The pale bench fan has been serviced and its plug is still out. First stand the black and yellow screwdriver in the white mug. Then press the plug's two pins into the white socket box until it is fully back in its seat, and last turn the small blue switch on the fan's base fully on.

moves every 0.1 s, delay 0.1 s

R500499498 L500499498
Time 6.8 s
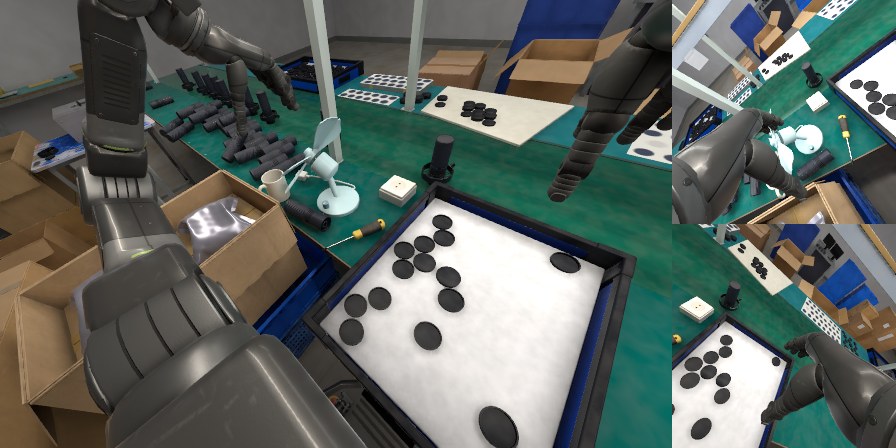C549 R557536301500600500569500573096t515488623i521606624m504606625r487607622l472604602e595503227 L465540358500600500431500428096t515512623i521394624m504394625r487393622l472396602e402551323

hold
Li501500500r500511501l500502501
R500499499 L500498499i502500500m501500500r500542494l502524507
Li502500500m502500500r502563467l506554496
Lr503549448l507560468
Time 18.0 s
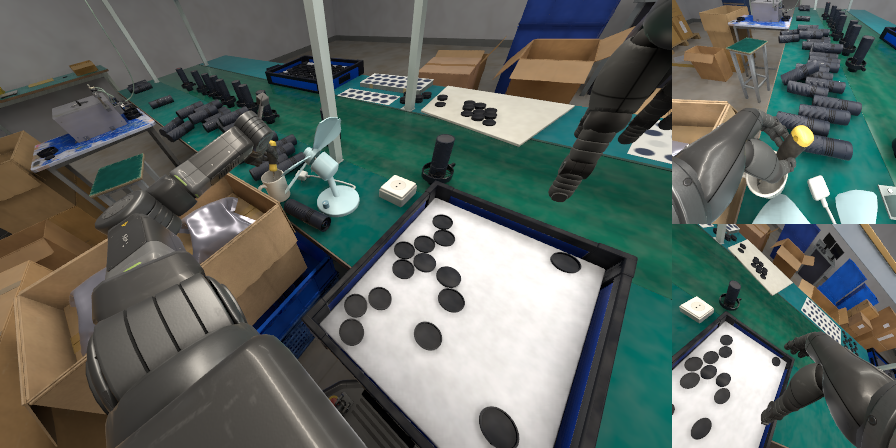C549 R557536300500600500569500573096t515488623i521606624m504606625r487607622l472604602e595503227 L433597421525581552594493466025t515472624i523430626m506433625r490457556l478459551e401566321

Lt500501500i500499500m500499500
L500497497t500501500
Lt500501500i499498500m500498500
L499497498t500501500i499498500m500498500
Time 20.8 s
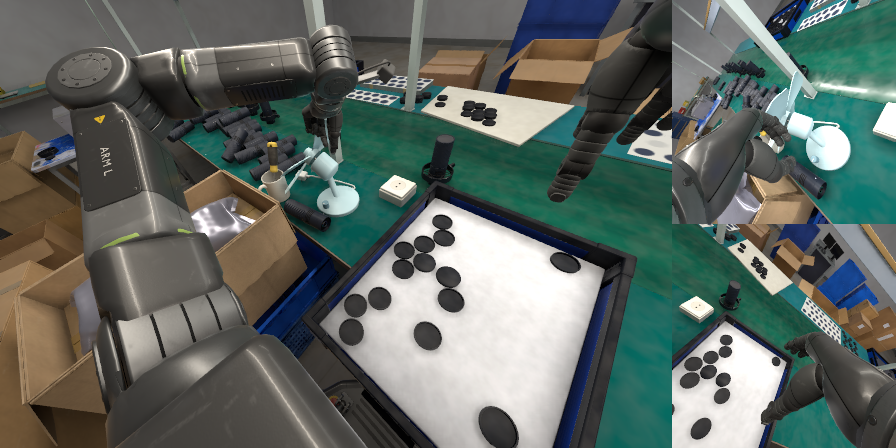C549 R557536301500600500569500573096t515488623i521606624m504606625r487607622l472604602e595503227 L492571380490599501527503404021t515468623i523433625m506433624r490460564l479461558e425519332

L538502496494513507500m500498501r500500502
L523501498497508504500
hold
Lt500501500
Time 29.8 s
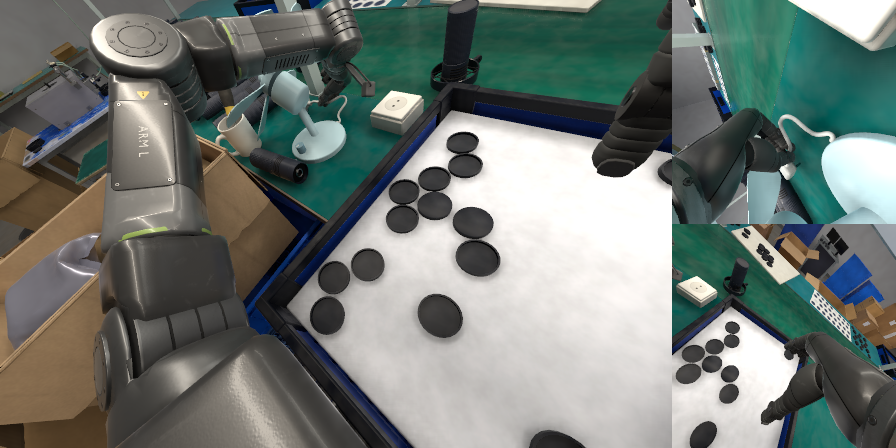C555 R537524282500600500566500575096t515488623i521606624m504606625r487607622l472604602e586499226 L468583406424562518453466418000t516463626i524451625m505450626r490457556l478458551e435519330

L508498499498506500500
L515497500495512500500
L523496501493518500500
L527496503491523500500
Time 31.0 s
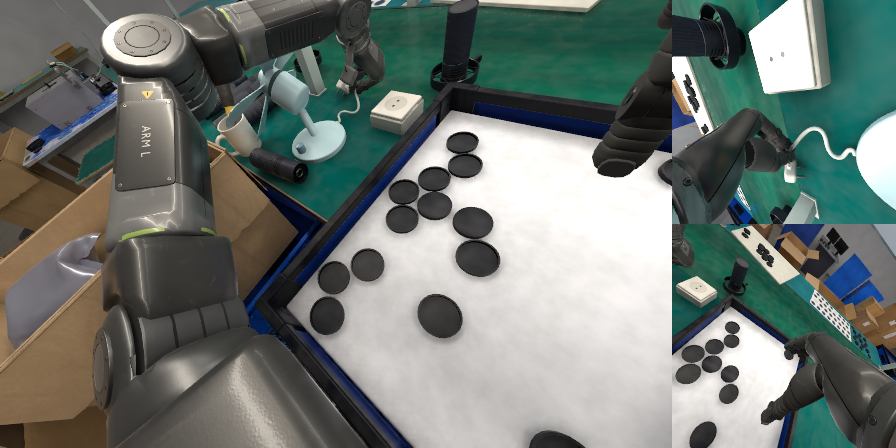C555 R537523282500600500566500575096t515488623i521606624m504606625r487607622l472604602e585499226 L492581405450569552416447488000t516462626i524451625m505451626r490457556l478458551e437520331

L493497475497515503500
L492498480498509502500
L494499487498505501500
L496499492
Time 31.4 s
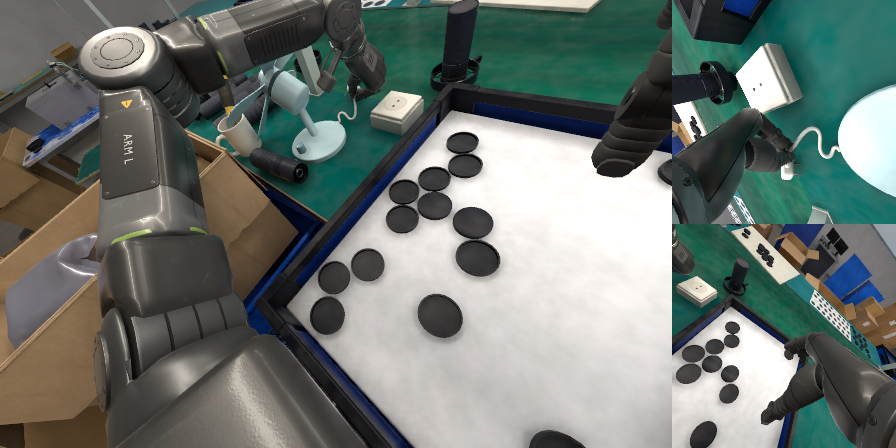C555 R537523282500600500566500575096t515488623i521606624m504606625r487607622l472604602e586499226 L492580396461569560418444511000t516462626i524451625m505451626r490457556l478458551e428520329

hold
L498499497500500501500
hold
L499498498
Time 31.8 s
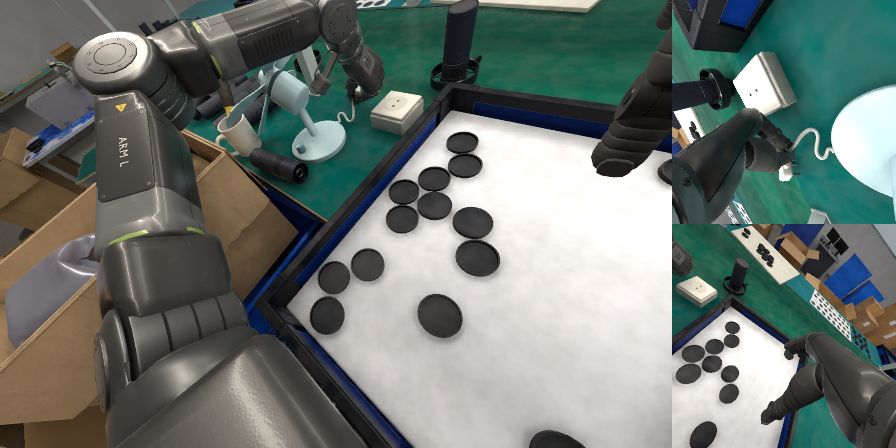C555 R537524282500600500566500575096t515488623i521606624m504606625r487607622l472604602e585499226 L491581395461570560419443513000t516462626i524451625m505451626r490457556l478458551e427520329

hold
hold
L499499498502499495500e492507500
L497499498505497490500
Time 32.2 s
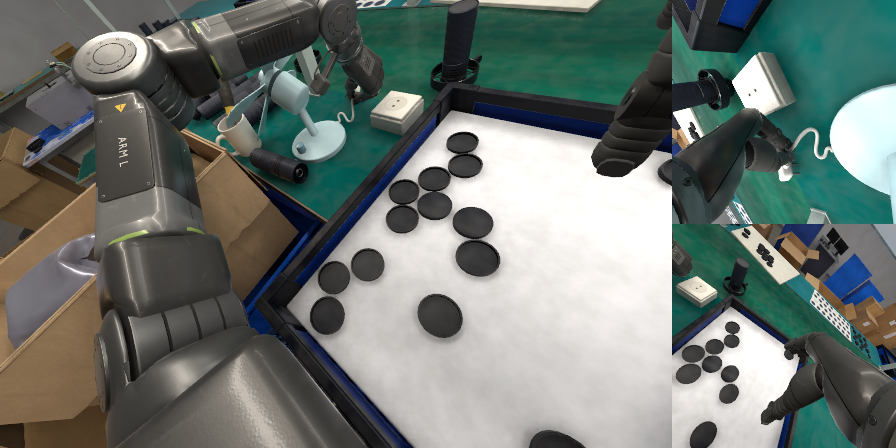C555 R537524282500600500566500575096t515488623i521606624m504606625r487607622l472604602e585499226 L491580395461570560419443513000t516462626i524451625m505451626r490457556l478458551e426521329

L494501497508495483500
L493502497510494479500
L492503497511494477500
L493502497511494477500
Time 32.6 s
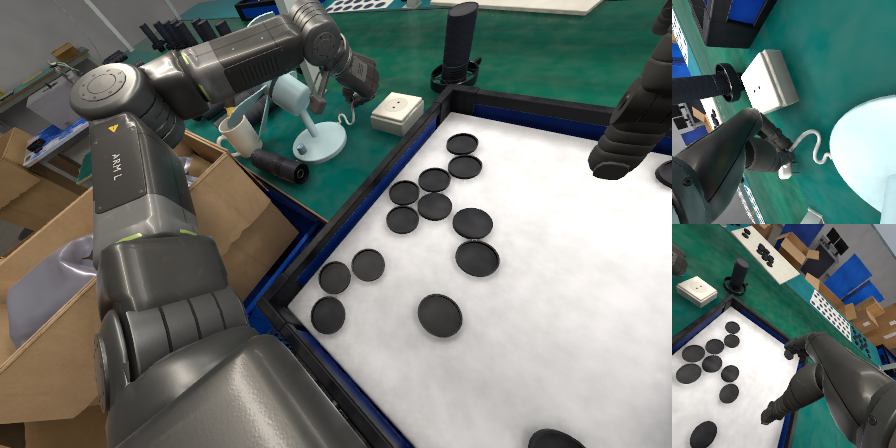C555 R537524283500600500566500575096t515488623i521606624m504606625r487607622l472604602e586499226 L490582395472570565408460503000t516462626i524451625m505451626r490457556l478458551e416526326

L495502497509495482500
L497501498506497488500
L498501498503499494500
L499500498501499497500
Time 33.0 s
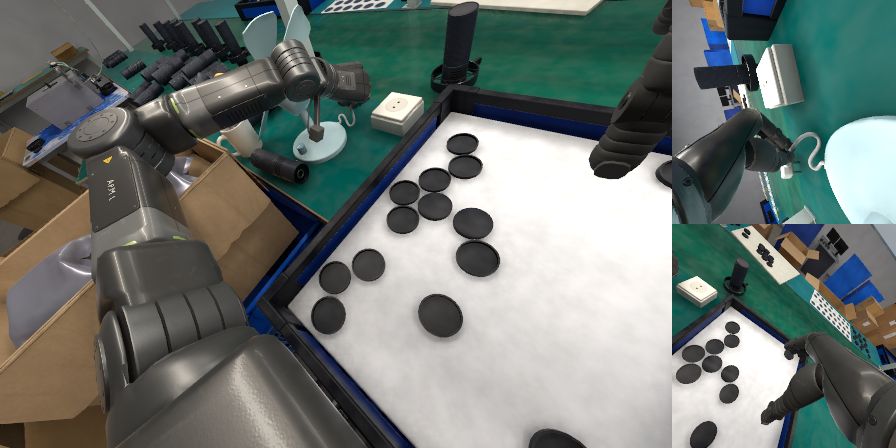C555 R537524283500600500566500575096t515488623i521606624m504606625r487607622l472604602e586499226 L488582394485567573401485493000t516462626i524451625m505451626r490457556l478458551e405535322

hold
hold
L499500499501500500500
hold
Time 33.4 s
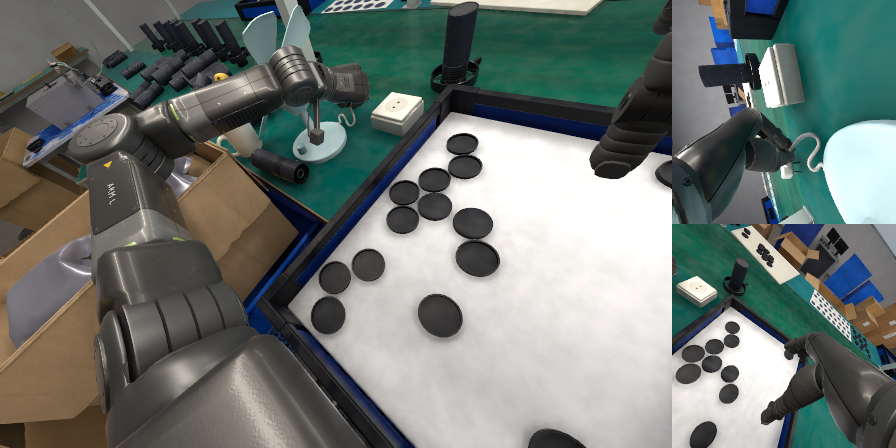C555 R537524283500600500566500575096t515488623i521606624m504606625r487607622l472604602e586499226 L488583394486567573401488492000t516462626i524451625m505451626r490457556l478458551e404536321

hold
hold
hold
Lt501480493i498505498m501506496r500500501l500500501
L499499498t500492496i500496500m501497498r500501502l501502502
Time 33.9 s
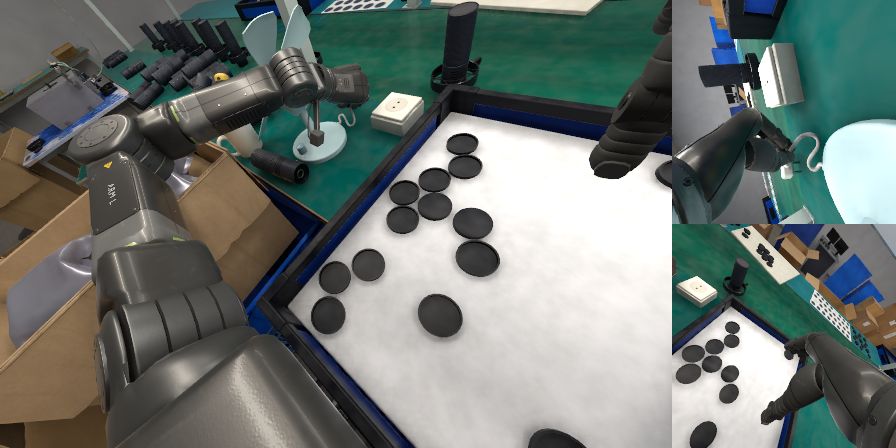C555 R537524283500600500566500575096t515488623i521606624m504606625r487607622l472604602e586499226 L488583394486566574401488492000t516462626i524451625m505451626r490457556l478458551e404536321

L499500498t499506498i501486500m501487499r500501505l500501504
L498500499t499510499i501483501m501485500r500502505l500502505
Lt499511499i500484498m501485501
L499497498t500501501i499494499m501497501r500500502l500500502
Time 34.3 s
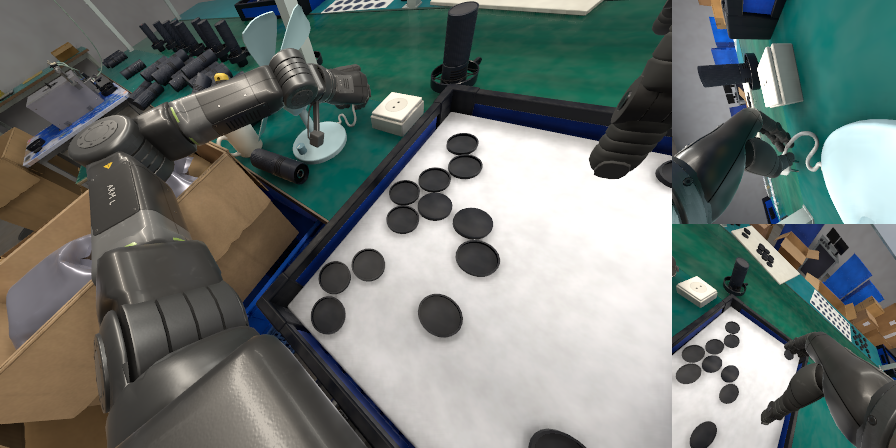C555 R537524283500600500566500575096t515488623i521606624m504606625r487607622l472604602e586499226 L488583394486566573401488492012t515466624i524441626m506439625r490458560l478460555e403536321

L501489493t500502500i499494498m500496500r500500502l501500502
L503480488t500503500i499493499m500495500r500500502
L505476486t500508500i500490499m500491499r500500502l501500502
L504479488i500497501m500495500r500500502
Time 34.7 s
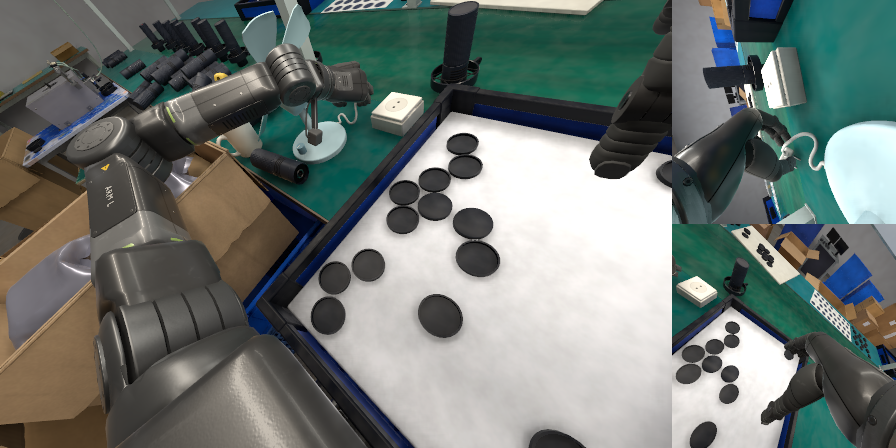C555 R537524283500600500566500575096t515488623i521606624m504606625r487607622l472604602e586499226 L488580392486566573401488492027t515472624i523430624m506430625r490459563l479461558e402536320

L503485492i501501501m500499500l500500501
L502492496t500502500m500502500r500501501
L501496498m500502500r500501501
L501497498
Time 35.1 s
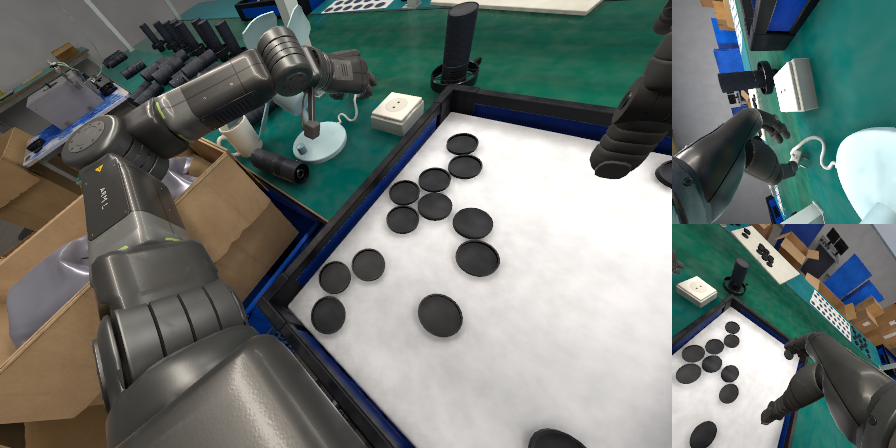C555 R537524283500600500566500575096t515488623i521606624m504606625r487607622l472604602e586499226 L489574389486566574401488492036t515478624i524427625m506427625r490459565l479461559e402535320

hold
hold
hold
L501497500500496497500t500506500i500494501m500494500
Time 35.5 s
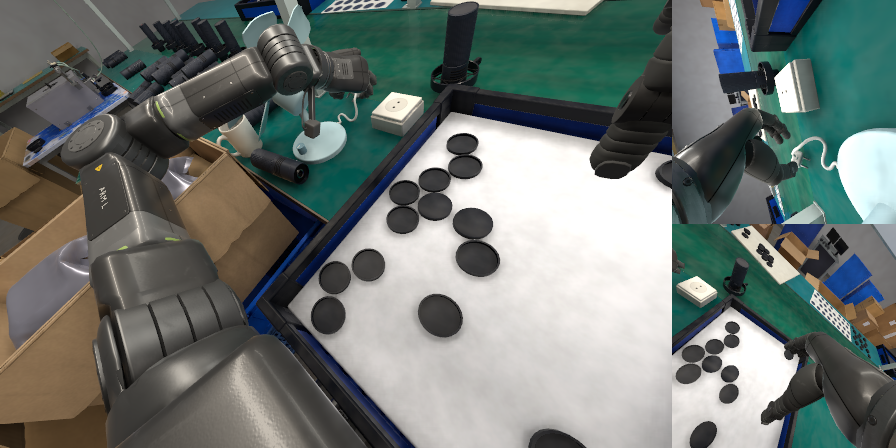C555 R537524283500600500566500575096t515488623i521606624m504606625r487607622l472604602e586499226 L490574389486566574401488492036t515479624i524427625m506427625r490460566l479461559e402535320

L502495502501490493500t500511500i500490501m500490500
L503494504502484488500
L504493505503479485500e508500506
L505492506503477484500e511499508
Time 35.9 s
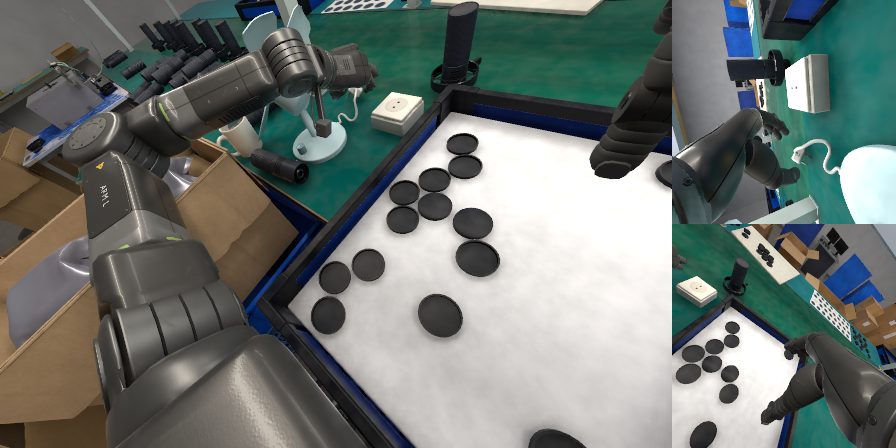C555 R537524283500600500566500575096t515488623i521606624m504606625r487607622l472604602e586499226 L490572390482567572403500476055t515488624i524418626m506418625r490460566l479461559e403534320

L505492506503476484500
L505492506503476483500
L504492506503476483500
L504493506503476483500
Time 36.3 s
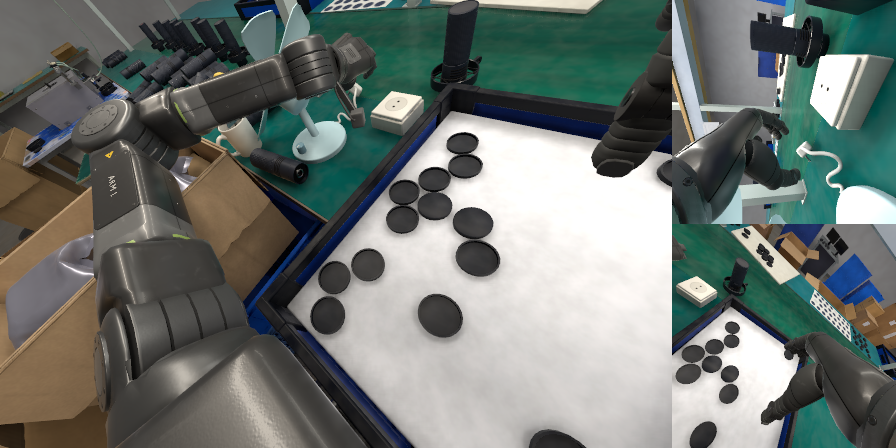C555 R537524283500600500566500575096t515488623i521606624m504606625r487607622l472604602e586499226 L492570393474570567419522446057t515489624i524417626m506417625r490460566l479461559e408533323

L504493507503476483500
L504494507503476483500
L504494507503476483500
L504494508503475484500
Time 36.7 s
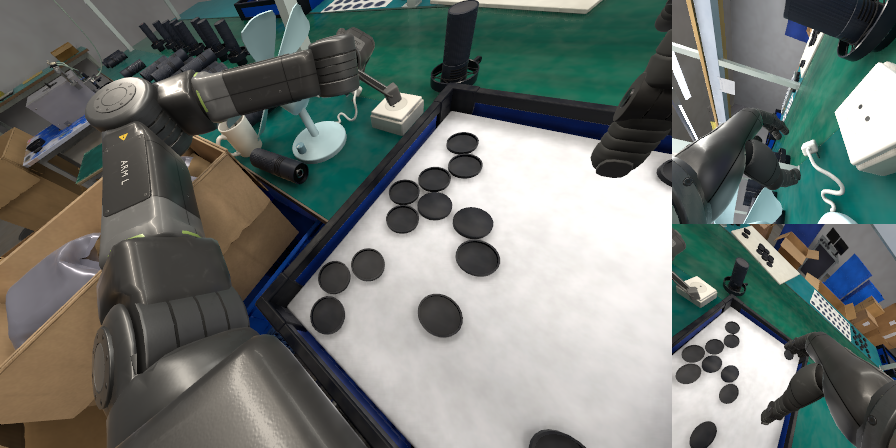C555 R537524283500600500566500575096t515488623i521606624m504606625r487607622l472604602e586499226 L493568396470574560449541424057t515489624i524417626m506417625r490460566l479461559e417530328

L503495508503475484500
L503496508503476484500e530501509
L502496509503476483500
L502498510503476483500
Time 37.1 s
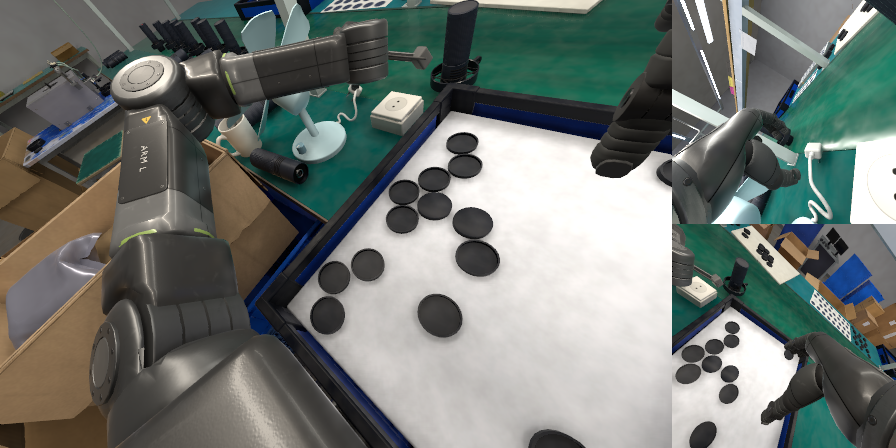C555 R537524283500600500566500575096t515488623i521606624m504606625r487607622l472604602e586499226 L494567400468579552489552415057t515489624i524417626m506417625r490460566l479461559e429528332

L502498510504476484500
L501501510504476484500
L501502512503476484500
L500504513503476484500
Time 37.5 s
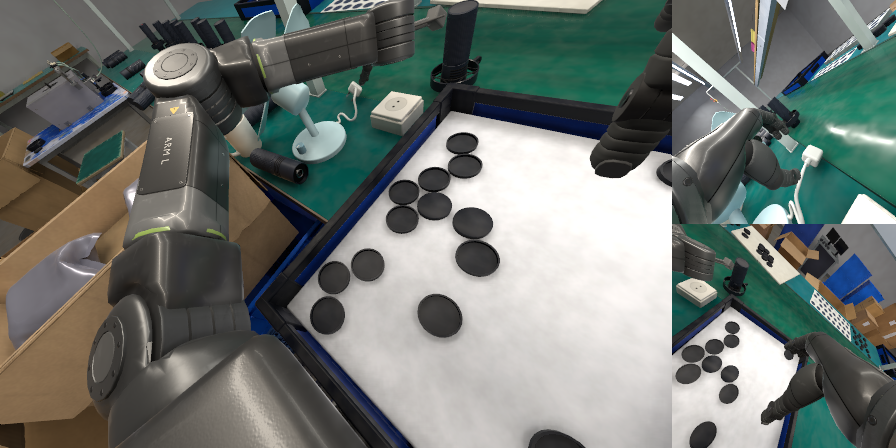C555 R537524282500600500566500575096t515488623i521606624m504606625r487607622l472604602e585499226 L494567404471584546530553421057t515489624i524417626m506417625r490460566l479461559e440529334

L500506513504476484500
L499508513504477484500e531504501
L499509512503479485500
L498509510503485490500
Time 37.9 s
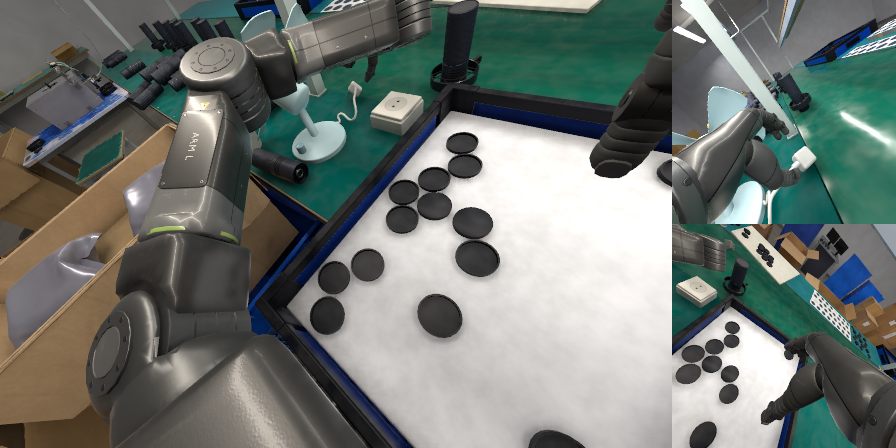C555 R537524282500600500566500575096t515488623i521606624m504606625r487607622l472604602e585499226 L494571410477589540569544442057t515489624i524417626m506417625r490460566l479461559e455531335

L496512506501492495500
L496510503
L498505501
L499501500501500500500
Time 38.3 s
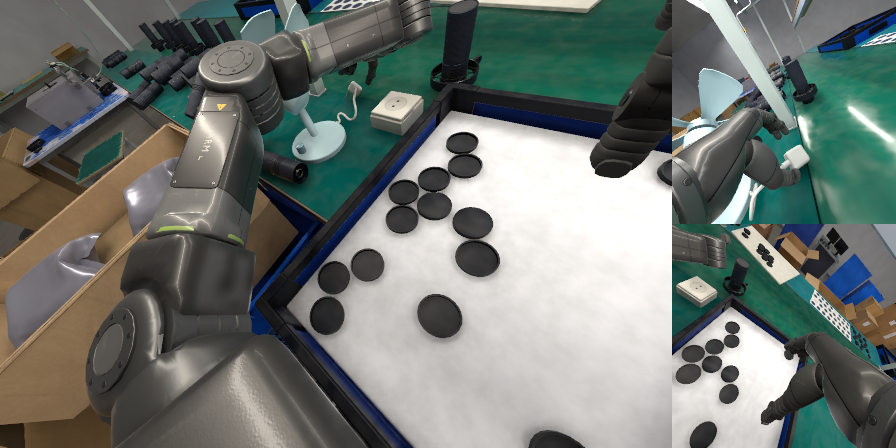C555 R537524282500600500566500575096t515488623i521606624m504606625r487607622l472604602e585499226 L493576412478589539575541448057t515489624i524417626m506417625r490460566l479461559e457534335

hold
hold
L497507502t500498500i500502500m500502500
L495516506500500501500t501491499i499503499m500503499
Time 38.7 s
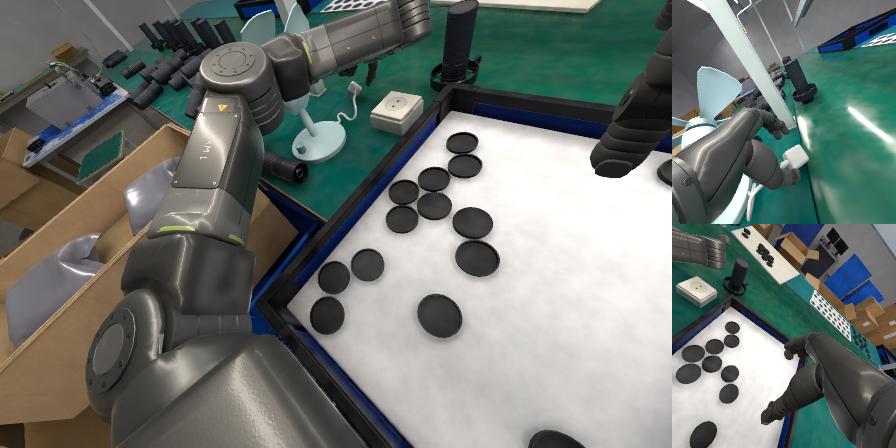C555 R537524282500600500566500575096t515488623i521606624m504606625r487607622l472604602e585499226 L493576413478589540575541448057t515489624i524417626m506417625r490460566l479461559e457534336

L493521507t500497500i500501500m500502500
L495518505t500491499i500505499m500505499
L496510502t500502500i500501500m500501500
hold
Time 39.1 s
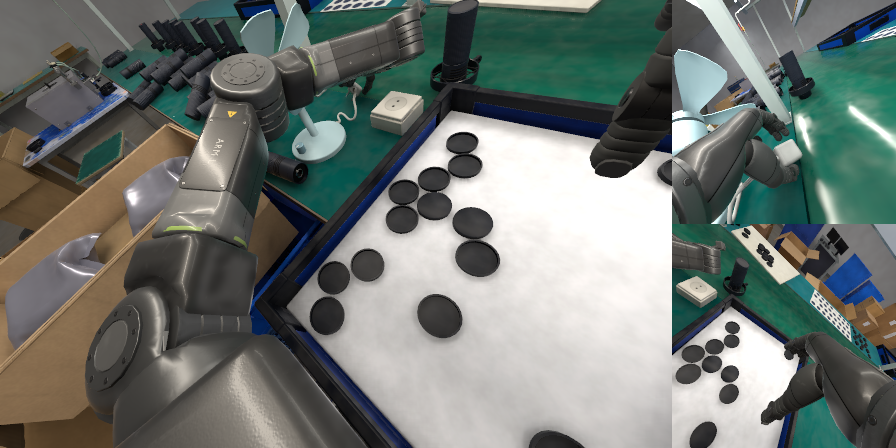C555 R537524282500600500566500575096t515488623i521606624m504606625r487607622l472604602e585499226 L491584416477589540574542448045t515482624i524422625m506422625r490460566l479461559e458538336

hold
Lt500498500i500503500m500502500
Lt500491500i500509500m500508500
Lt500488500i500512500m500511500
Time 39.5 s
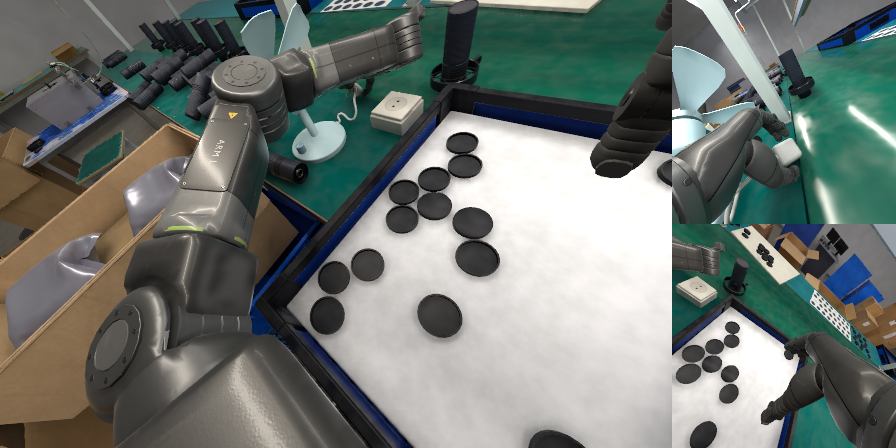C555 R537524282500600500566500575096t515488623i521606624m504606625r487607622l472604602e585499226 L490585416478589540574542448042t515482624i524425625m506424625r490460566l479461559e457538336

Lt500489500i500512500m500511500
Lt500501500i500501500m500505501
Lt501482495i499509497m499506497r500500499l500500499
Lt504463487i497518494m499514493r500500497l500500497
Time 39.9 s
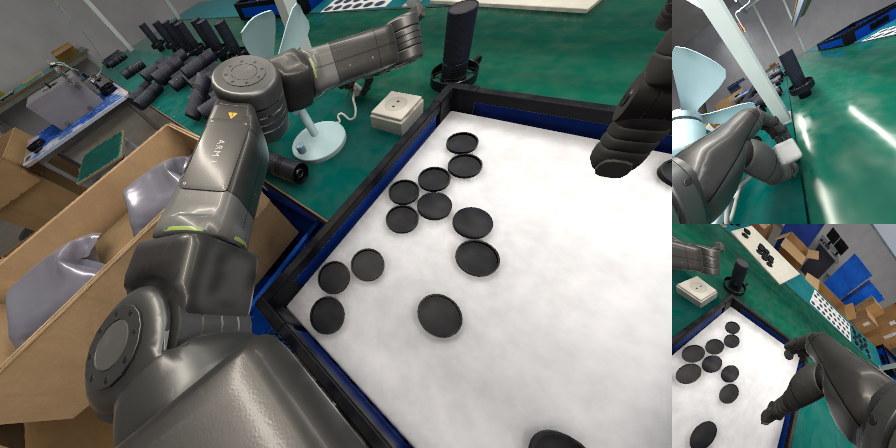C555 R537524282500600500566500575096t515488623i521606624m504606625r487607622l472604602e585499226 L490585416478589540574542448034t515479624i524429626m506430626r490460566l478461559e458538336

Lt506452477i497525491m499521489l501500497
Lt506455479r500500497
Lt506455478i497528490m499524489r500500497l501499498
Lt506454477l501499498
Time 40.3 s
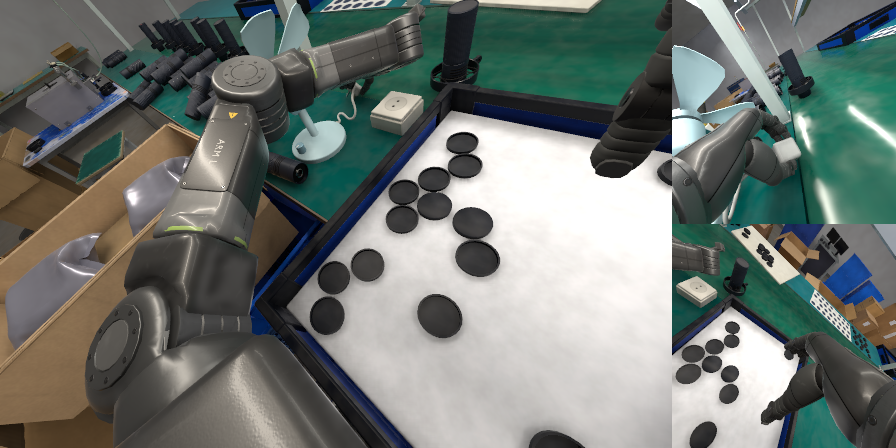C555 R537524282500600500566500575096t515488623i521606624m504606625r487607622l472604602e585499226 L490585416478589540574542448031t515475624i524429625m507430625r490460562l479460556e457538336

Lt506453477m499525489r500500497l500500498
Lr500500497l500500498
hold
L501496497500501498500i496528490r500499498l500499498
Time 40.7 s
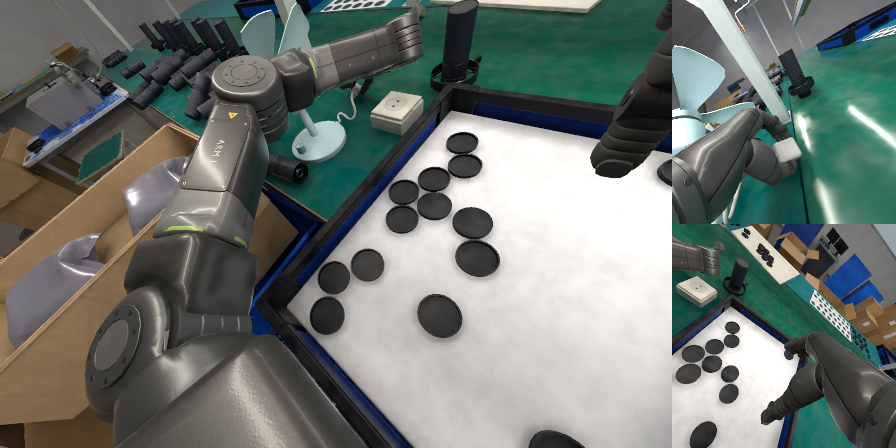C555 R537524282500600500566500575096t515488623i521606624m504606625r487607622l472604602e585499226 L490585416478589540574542448031t514476624i525430625m509429625r490460559l479460553e457538336

L502492495500503494500
L504488492500505488500e480489500
L505486490499508483500r499499499l500499499e471487499
L507487487498510479500
